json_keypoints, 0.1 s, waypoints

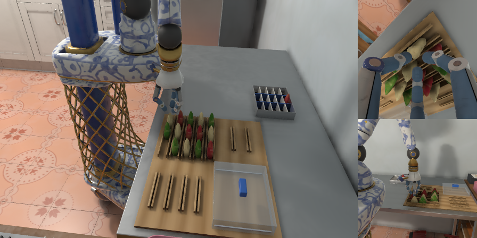R 229 -253 88, 1 -1 -100, 94 34 0, 20, tips 0 -19 146, 16 9 146, -16 9 146. Base. Camera 354 -1044 629, -10 80 -60, 99 13 2
{"arm": {"points": [227.9, -252.6, 208.4, 209.8, -260.4, 88.3, 247.8, -246.5, 88.5], "thumb": [0.0, -18.6, 146.3], "index": [15.6, 8.9, 146.3], "middle": [-15.6, 9.0, 146.4]}, "base": [0.0, 0.0, 0.000]}

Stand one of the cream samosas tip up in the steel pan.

{"arm": {"points": [228.2, -253.6, 201.7, 209.7, -261.5, 81.6, 248.2, -247.5, 81.8], "thumb": [0.0, -18.9, 146.2], "index": [16.2, 9.6, 146.5], "middle": [-16.0, 8.7, 146.0]}, "base": [0.1, 0.3, 0.000]}
